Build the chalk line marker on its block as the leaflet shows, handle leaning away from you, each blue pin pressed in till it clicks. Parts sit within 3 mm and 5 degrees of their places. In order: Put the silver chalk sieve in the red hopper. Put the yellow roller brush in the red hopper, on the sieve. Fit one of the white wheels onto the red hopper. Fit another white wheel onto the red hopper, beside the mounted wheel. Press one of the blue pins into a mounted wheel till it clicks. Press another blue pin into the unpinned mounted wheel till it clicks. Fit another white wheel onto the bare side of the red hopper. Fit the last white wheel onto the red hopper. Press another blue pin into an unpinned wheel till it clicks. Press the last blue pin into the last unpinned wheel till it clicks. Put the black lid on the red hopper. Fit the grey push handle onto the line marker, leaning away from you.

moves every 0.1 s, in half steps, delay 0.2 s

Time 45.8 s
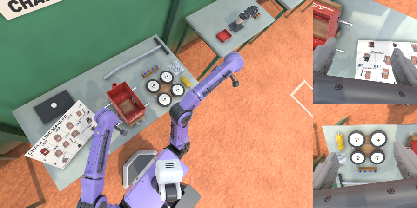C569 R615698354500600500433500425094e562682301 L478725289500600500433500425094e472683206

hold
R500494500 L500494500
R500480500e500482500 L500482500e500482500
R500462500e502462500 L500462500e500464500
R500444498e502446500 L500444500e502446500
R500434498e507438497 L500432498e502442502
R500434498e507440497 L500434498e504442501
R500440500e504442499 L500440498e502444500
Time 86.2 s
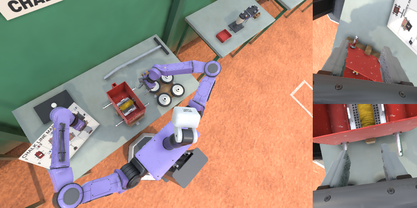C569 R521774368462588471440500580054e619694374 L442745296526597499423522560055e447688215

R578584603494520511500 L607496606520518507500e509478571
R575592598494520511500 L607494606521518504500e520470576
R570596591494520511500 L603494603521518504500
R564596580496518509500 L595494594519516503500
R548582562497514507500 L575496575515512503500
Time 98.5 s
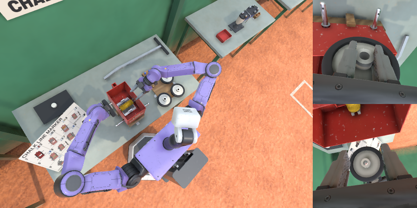C569 R508756351446575461558499418055e618697375 L460763324505593537439473575029e447686226

R584570533528518456500 L478600524522500518500
R586568533528518454500 L488572521517502513500
R585566531526518454500
R585566529526516452500 L499518504
R587564528524518453500
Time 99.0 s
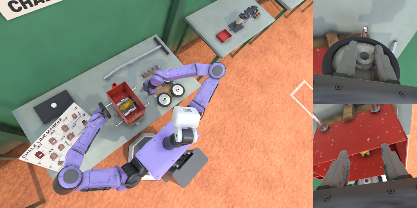C569 R523770358467593482548500412055e619687369 L452783327493586550444455570029e443691228

R587564528522516453500
R587562528522518453500
R586562526519516452500
R586560525519516452500
R586560525517516452500
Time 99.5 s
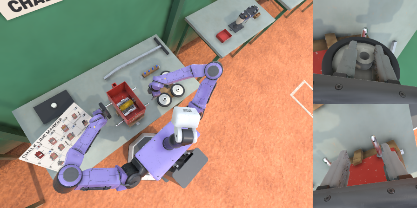C569 R540782363497600499537500407055e610676363 L452784327492586551445453569029e443692230

R586558525515516452500
R586556525515518450500
R586556523513518451500
R584554523513516451500
R581554521512516453500
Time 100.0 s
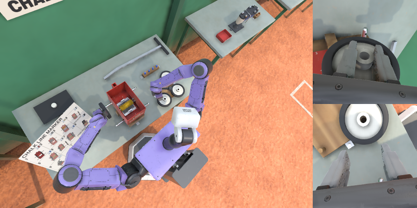C569 R557794368530595508526500403055e591673361 L452784327492586551445453569029e443692230

R573546519510514457500
R559538513508512466500
R540524509506508477500
R521514504
R509504502
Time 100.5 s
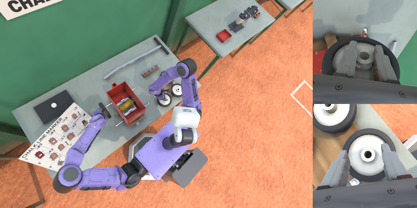C569 R572804372557581509516500401055e573680364 L452784327492586551445453569029e443692230

R504500501500500498500
R502500500
hold
R500502500 L498500500
R500512498 L490512502
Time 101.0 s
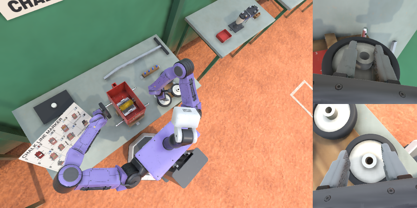C569 R574805372561579509515500401055e570683365 L452784327492586551445453569029e443692230

R500526498 L478530502
R499548496500500498500e464538515 L458558506
R497562494 L443584511500498500500
R497560496 L434602516
R497546496 L437606520
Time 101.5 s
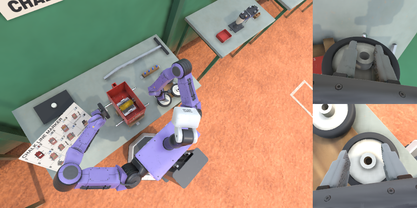C569 R574809372561579509515500401055e567685366 L448790328492586551445453569029e442694231

R500526498 L451596523e480564546
R500512498500500502460 L468578526
R500504500500500502460 L489554527
R500500500500500502460 L505532528
R500500500500500500490 L522514530
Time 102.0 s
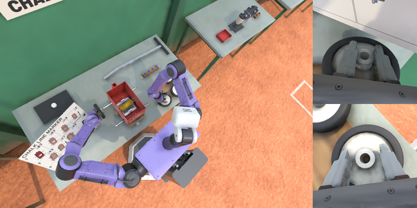C569 R574817371561578509515500401035e562693369 L438809332492586551444454569029e438705241

R502500500500500500490 L535506532
R502500500500500500490 L548500540
L559500546
L562500549
L558500546
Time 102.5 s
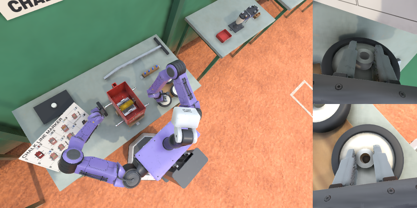C569 R574817371561579509515500401030e562693369 L443812339492585551444453569029e438709247

L545500534
L529500523
L517500513
hold
hold
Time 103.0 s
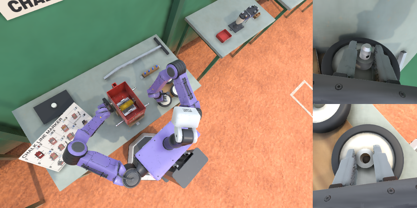C569 R574817371561579509515500401030e562693369 L453811346491586551444453569029e441710256

hold
R500490500 L502500502502500500523
R500478500 Le495510493
R500454500
R498434500500498502500
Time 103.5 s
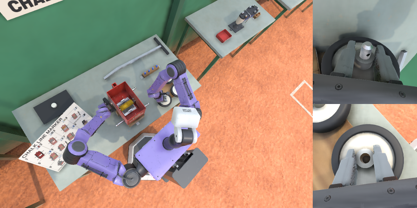C569 R574816371561579509515500401030e562693369 L453811347491585551444453569049e441710257

R491416496499496506500 L501490494
R482408493497494515500 L501478486
R468406490495492525500 L505454473498500498500
R455408488493488536500 L509432462495500497503
R444410484492486542500e624434456 L515406452491500494500e510424443
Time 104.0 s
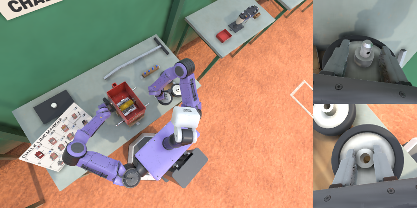C569 R572803371557582510517500401030e570681364 L453810346492585552444453568052e440711255

R437414481490484545500e631452459 L523388447486500488500e514422434
R431416478488484547500e628470464 L530374445481500485500e515428426
R427418477487484547500 L539366450478500480500e515440428
R424422476484484546500e630518500 L549364458476502478500e515450440
R422424474484484544500e640566541 L555362467474502479500e518458456
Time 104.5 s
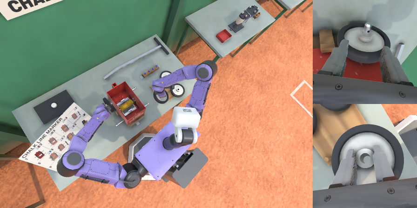C569 R560785368530595508527500404030e595669356 L457790336496589545442461571055e442697244

R420426474484484544500e630596563 L561362478474502479500
R418428475484486546500e605600560 L565362488474502479500
R414430474482486546500e571592552 L567362498473502477500
R409432468480484544500e546586550 L567366500474502479500
R404434465480484544500e524584550 L559382501478500480500
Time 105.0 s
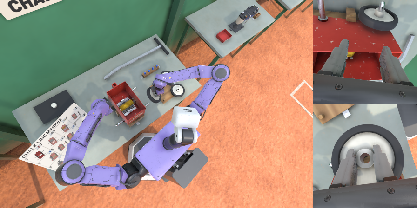C569 R544770362499600499537500407030e620680362 L468763331509595530438482576055e446688236

R404438465478484545500e509578549 L547406501483500485500
R402444466476484545500e494568546 L531440500488500490500
R400448464476484545500e481552540
R395456461474484544500
R393464459474484544500
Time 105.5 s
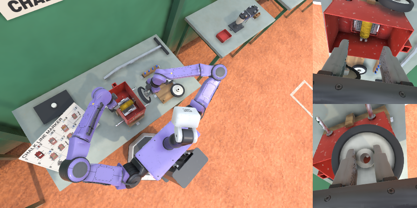C569 R526758356470594484548500412030e625695371 L477743331520597517437499578055e452681239

R392476457473484542500
R392488457471484542500 L500500500
R399504460471486540500
R407516462472486538500
R427522471477490531500
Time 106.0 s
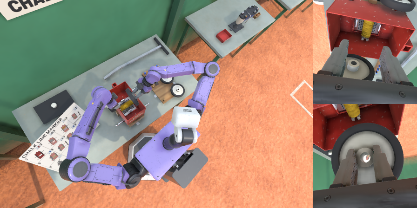C569 R505752348449578464557499418029e617700378 L478743331520597516437500578055e452681240

R449522479484492523500
R471516485490496514500
hold
hold
hold
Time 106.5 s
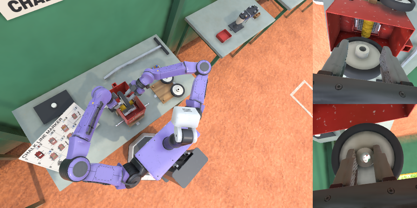C569 R493755343439562451562500422029e608706383 L478743331520597516437500578055e452681240

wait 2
L510506508502500498500
L519514515
L531534525503502495500
L536550528
L533564526
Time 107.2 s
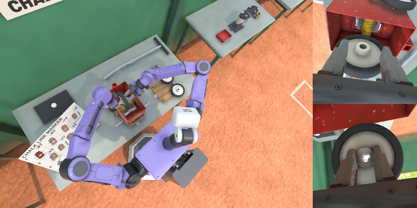C569 R492756343439562451562500422029e608707383 L479744332521596517437500578055e452681241

L526568521
L517556513
L509540506
L505520503
hold
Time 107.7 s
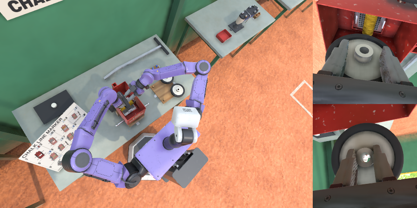C569 R492756343439562451562500422029e608707383 L485755337523596517438501578055e452683248

L502502500
hold
L500500500500500500460
L500500500502500500460
L500500500500500500465
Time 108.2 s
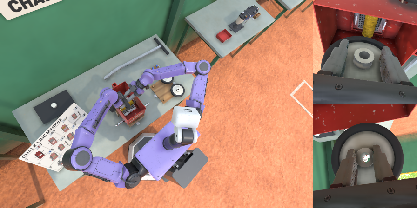C569 R492756343439562451562500422029e608707383 L485758337523596517438500578055e452684249

hold
hold
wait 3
R500498500500500500523
hold
hold
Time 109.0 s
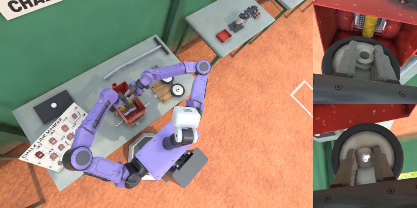C569 R492756343439562451562500422029e608707383 L485758337523596517438500578029e452684249

R502500500 L500498500
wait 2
R502496502 L495498493
R509490506 L485496485
R519482517500498500500 L463496464e479510455
R534474530 L438496438e470516428
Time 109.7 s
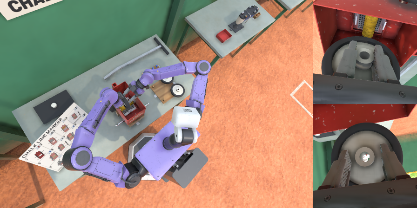C569 R493756343439562451562500422052e608707383 L485758337522596517438500578029e452684249

R543480547503492495478 L419502416e463524403
R549500566508486490500 L409512397498500500500e464530387
R548530583515478483500 L420532391e469536388
R545558599521472480500 L440556395496500503500e475540397
R543576608526468477500 L472582408e479544421
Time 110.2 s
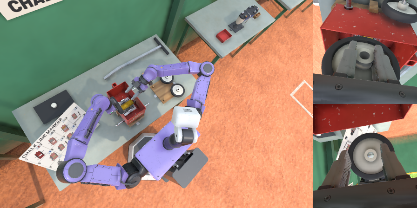C569 R498752348440563450564500423052e615709382 L475758328522596518438500578029e447687235

R543584612528466474500 L504602424e482540446
R544588614530464476500 L523602441498500502500e484534470
R544588616530464476500 L530588456e490522488
R545590618531464480500 L523560471e493516495
R545588618533464480500 Le496510499
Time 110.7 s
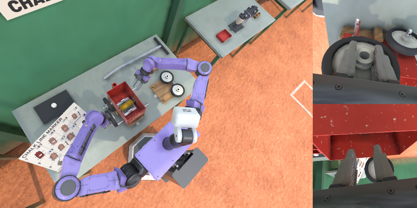C569 R508765370462579451579500439030e610709383 L468773308521596517438500578029e442695220

R543588618535464483500 L507512495
R543586618535464483500
R541586621536464485500
R541586622536466487500
R539586623539464489500
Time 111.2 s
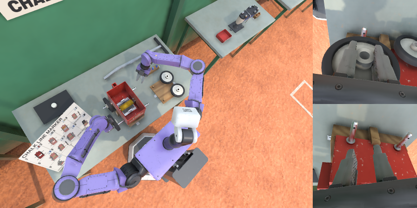C569 R516783393483591463592501460030e601709384 L471781304521596516438500578029e441697220

R539586623539464491500
R537582619537464493500
R536578613536466495500
R529568598532472496500
R523552577526478497500
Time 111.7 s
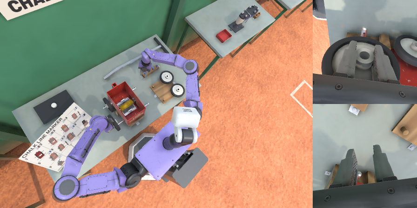C569 R524799417497599483599500483030e592713386 L471781304521596517438500578029e441697220

R514534550518486499500
hold
hold
hold
hold
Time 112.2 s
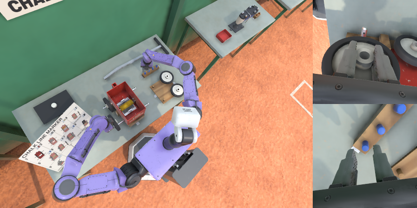C569 R528809431500600499600500498030e589718386 L471781305521596516438500578029e441697220

R502510502 L495514495
R503524504502500500500 L488534490498500500500
R503544504 L478568480
R500558502 L469596475
R500554500 L467614474e478552504
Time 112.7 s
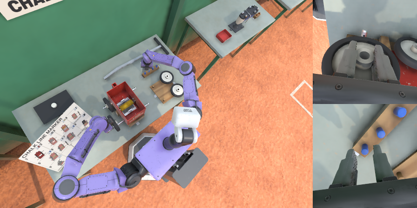C569 R529811432500600500600500498030e589719386 L470784304521597516437500578029e441697220

R500540500 L471620475500498502500e480552512
R500522500 L485608483e482546522
R500510500500500500470 L497590493
L509560504
L519536513500500500500
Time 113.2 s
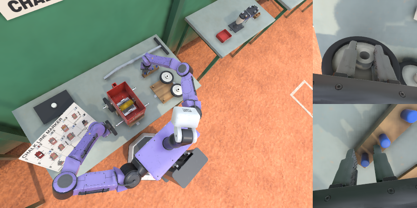C569 R529820432500600500600500498030e586724387 L464806299520597516437501578029e437706222

L526516521
L536506530
L548500538
L559500546e507494570
L562500549
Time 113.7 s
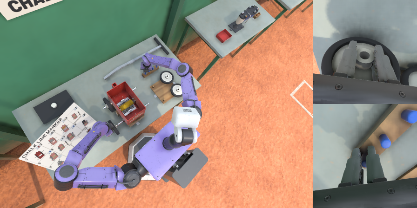C569 R528820432500600500600500498013e586724387 L468812303520597516437500578029e436708230

L559500546
L545502534
L531502525
L517502513
hold
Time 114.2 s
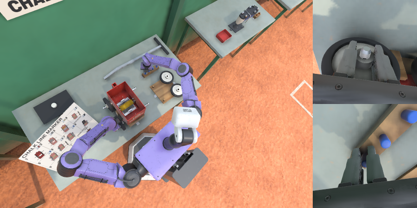C569 R529820432500600500600500498013e586724387 L479812311519597516437500578029e438706244

hold
hold
R500490500 L500502500500500500523
R500478500
R498454498500498500500
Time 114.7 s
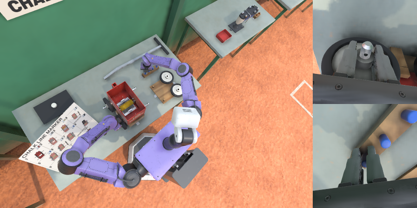C569 R529820432500600500600500498013e586724387 L481812312520597516437500578029e439706246

R495430495500494500500 L500498500
R487408484500486500500 L498490498
R476392472500476500500 L495478495
R463386456500464500500 L490456490
R451384444500456498500 L482436481
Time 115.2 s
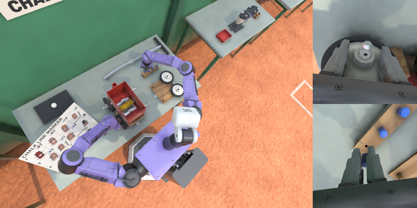C569 R527809431500600500600500502013e588719386 L481811312520597515437500578052e439706246

R441388434500450498500 L469420463e497474409
R433392427500448498500 L457412445e498482380
R428398420498448500500 L443410425
R425404416498448500500 L437410414
R423410413498448500500 L434410407
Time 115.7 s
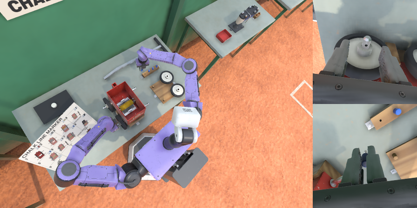C569 R517787420500600501595499533013e589707384 L475798306519597516437500577052e439701234

R420418411500448500500 L433412405
R416424408500448500500 L433412405e535578341
R413430404500448500500 L435414404e537616359
R410436401500448500500 L438418408e537640381
R408444399500448500500 L441424413
